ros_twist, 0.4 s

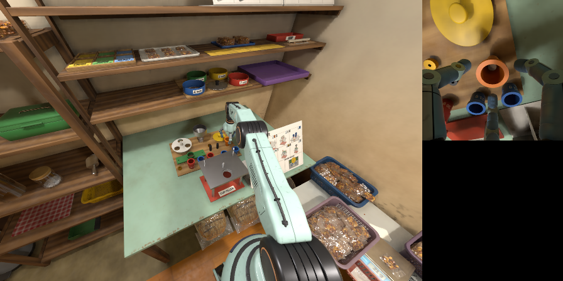R 669 -241 882, 3 0 -100, -76 -65 -2, 72, tips 0 -44 147, 38 22 147, -38 22 147. Base. Head -24 44. Camera 43 176 1576, 65 -30 -70, -41 -91 0

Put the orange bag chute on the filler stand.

twist: {linear: {x: 0.000, y: 0.000, z: -0.025}, angular: {x: 0.00, y: 0.00, z: 0.00}}
gripper: {position: 0.072}
thumb: {thumb_x: 0.000, thumb_y: 0.000, thumb_z: 0.000}
index: {index_x: 0.000, index_y: 0.000, index_z: 0.000}
middle: {middle_x: 0.000, middle_y: 0.000, middle_z: 0.000}
cmd_vel: {linear: {x: 0.000, y: 0.000}, angular: {z: 0.000}}
head: {pan: 0.00, tilt: 0.00}
